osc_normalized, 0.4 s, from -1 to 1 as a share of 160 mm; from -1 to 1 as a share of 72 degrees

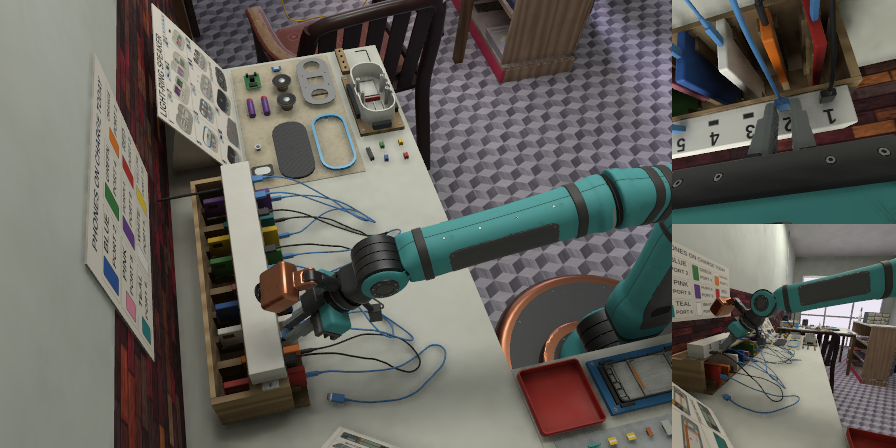R 798 -168 995, 70 -14 -70, 19 98 0, 15. Camera 889 310 1964, -21 -55 -81, -92 39 -3

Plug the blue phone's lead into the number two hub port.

[0.012, -0.001, -0.005, -0.001, 0.004, 0.001, 1.00]
